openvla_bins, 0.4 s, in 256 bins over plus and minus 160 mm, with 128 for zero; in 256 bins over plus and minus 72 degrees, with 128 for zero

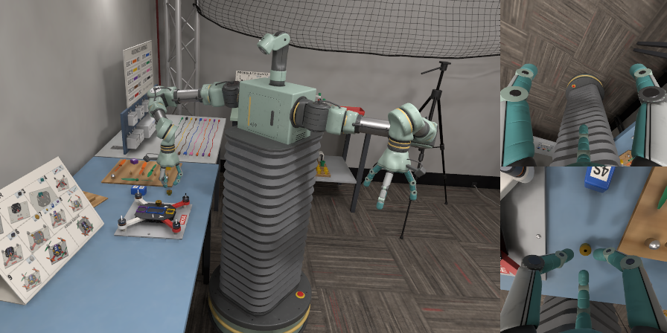R -361 70 1611, -7 91 41, 33 -36 87, 36, tips 0 -26 147, 22 13 147, -23 13 147. L 418 85 1116, -7 91 41, -52 32 -79, 142, tips 0 82 147, 71 -41 147, -71 -41 147. Base. Camera 810, 6 -91 -41

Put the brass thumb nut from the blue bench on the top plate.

128 131 129 128 127 128 65 128 128 128 128 128 128 128 128 128 128 128 128 128 128 128 255 128 128 128 128 128 128 128 128 128 128 128 128
